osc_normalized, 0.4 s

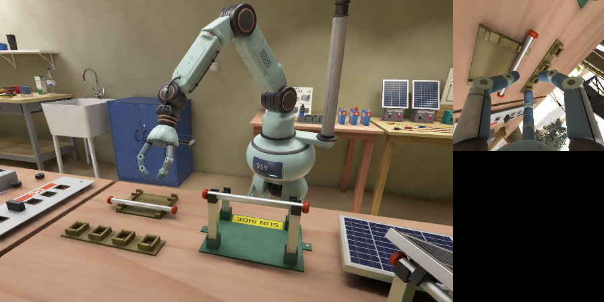R 570 -129 118, 51 17 -84, 79 28 54, 36, tips 0 -26 146, 23 13 146, -23 13 147. Base. Camera 1002 410 416, -79 -52 -32, -56 83 1

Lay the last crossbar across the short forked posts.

[0.098, -0.201, -0.181, -0.009, 0.050, 0.002, 0.49, 0.000, 0.000, 0.000, 0.000, 0.000, 0.000, 0.000, 0.000, 0.000, 0.000, 0.000, 0.000]
